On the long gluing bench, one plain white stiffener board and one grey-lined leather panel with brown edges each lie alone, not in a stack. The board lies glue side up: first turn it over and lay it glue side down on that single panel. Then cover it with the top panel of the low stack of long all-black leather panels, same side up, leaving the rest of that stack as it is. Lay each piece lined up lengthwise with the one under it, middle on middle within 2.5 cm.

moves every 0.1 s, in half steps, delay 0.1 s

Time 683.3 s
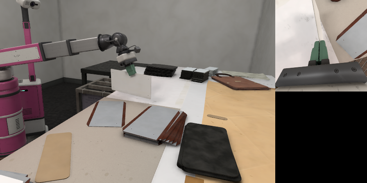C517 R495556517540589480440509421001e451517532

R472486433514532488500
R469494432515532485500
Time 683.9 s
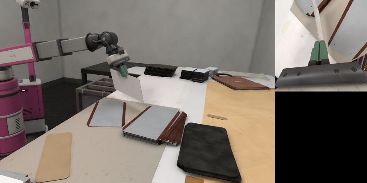C517 R486556497547586478420530448001e440518515

R464504440508532482500
R464506444508532482500
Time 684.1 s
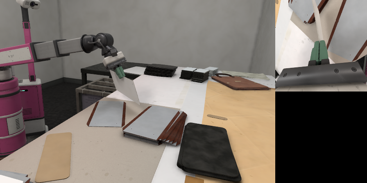C517 R483556490549583475417537459001e436520511

R463508445508532482500
R464510447505532481500
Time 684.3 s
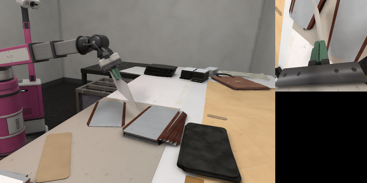C517 R479557485551581472415543470001e431522508

R465512449505532481500
R466518452504530482500
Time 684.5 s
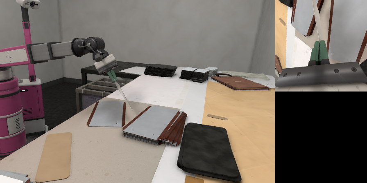C517 R476559479553578467415550480001e427524505

R471524457503526485500
R475528464502522487500
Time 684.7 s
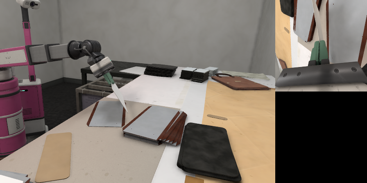C517 R473561475554575463417555489001e424528503

R482530471501516490500
R488524482501510493500
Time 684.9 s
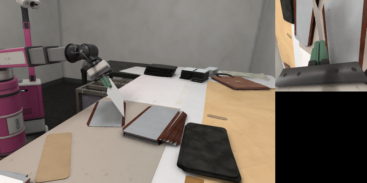C517 R471565472555573460419558495001e422532502

R494516490
R497508495500502500500
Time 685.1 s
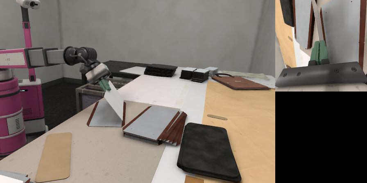C517 R470567471555573459419559496001e421534501

hold
hold
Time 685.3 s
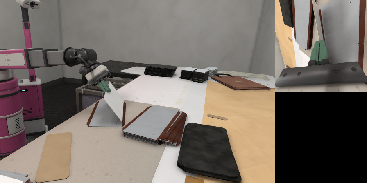C517 R470568471555573459419559497001e421534501

hold
R495504498
R492510498
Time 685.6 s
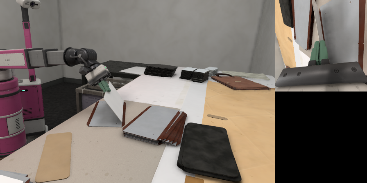C517 R470568471555573459419559497001e421534501

R491512496
R493510495500502500540
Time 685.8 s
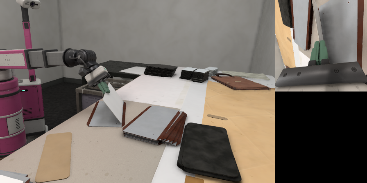C517 R469570470555573459419559497001e420536501

R495506496500502500540
R497502499500500500540
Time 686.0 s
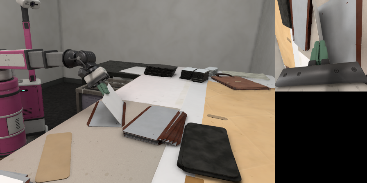C517 R469570470554573458419559497027e420537501

R499498498500500500520
hold
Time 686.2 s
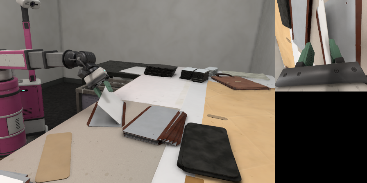C517 R469571470555573458419559497048e420537501

hold
R497498499
R493508499
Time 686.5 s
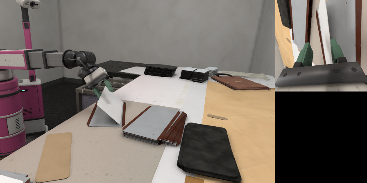C517 R469571470554573458419559497047e420537501

R486518499
R478534498501500502500
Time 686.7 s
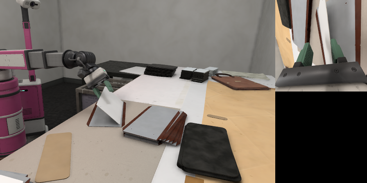C517 R468572470554573458419559497047e418538501

R474546499499500507500
R474552499500500516500
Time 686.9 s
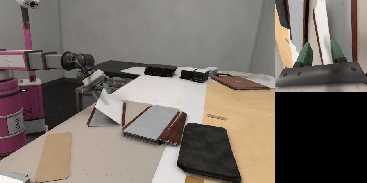C517 R465577470553574458418557497047e417542501

R477550499499500526500
R484542500500500532500
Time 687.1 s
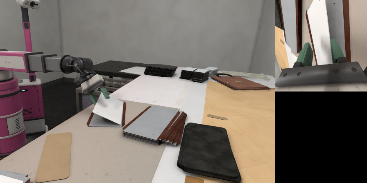C517 R463582470549577458415552497047e417545501

R490530499500500537500
R495520498500500537500
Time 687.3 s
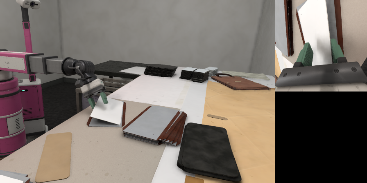C517 R462586470539582458409542497047e421546501

R495514498500500537500
R493510499500500537500
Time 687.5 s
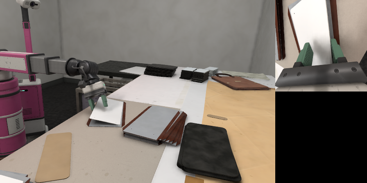C517 R461588470528586457404529496047e426546501

R493506499498500538500
R493506499498500538500
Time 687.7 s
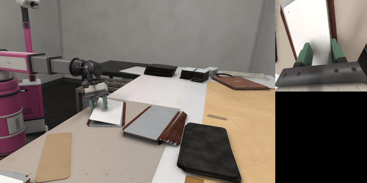C517 R461589470517589457401517496047e431546501

R495506498499500535500
R497504499500500530500
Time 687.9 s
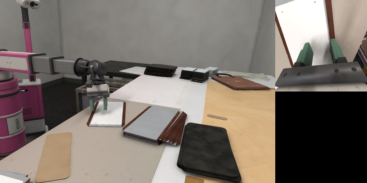C517 R460590470502590456400500496047e436546501

R499502498501500522500
R499500498500500512500
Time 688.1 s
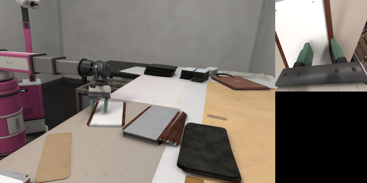C517 R460590470494590456400492496047e439547501

hold
hold
